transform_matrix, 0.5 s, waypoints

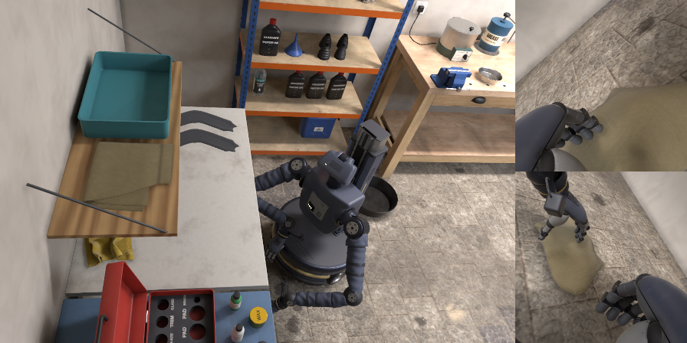R 324 -11 227, 0 1 -100, 96 27 0, 59, tips 15 10 124, 21 84 125, 4 84 125, -12 85 122, -27 87 109. L 524 174 87, 7 -5 -100, -86 50 -9, 88, tips 15 5 125, 21 -98 125, 4 -98 125, -12 -99 122, -28 -99 105. Base. Camera 1316 750 2204, -47 -49 -73, -80 58 13
right matrix: -0.273 0.962 0.001 0.324 0.962 0.273 0.006 -0.011 0.006 0.003 -1.000 0.227; gripper: 0.059; thumb: 0.015 0.010 0.124; index: 0.021 0.084 0.125; middle: 0.004 0.084 0.125; ring: -0.012 0.085 0.122; little: -0.027 0.087 0.109
left matrix: -0.498 -0.864 0.073 0.524 -0.867 0.495 -0.050 0.174 0.007 -0.089 -0.996 0.087; gripper: 0.088; thumb: 0.015 0.005 0.125; index: 0.021 -0.098 0.125; middle: 0.004 -0.098 0.125; ring: -0.012 -0.099 0.122; little: -0.028 -0.099 0.105
base: 0.000 0.000 0.000

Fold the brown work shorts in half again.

right gripper: 0.060; index: 0.021 0.085 0.125; ring: -0.012 0.086 0.122
left matrix: -0.491 -0.868 0.080 0.526 -0.871 0.489 -0.044 0.173 -0.001 -0.091 -0.996 0.046; middle: 0.004 -0.099 0.125; ring: -0.013 -0.099 0.122; little: -0.028 -0.099 0.106
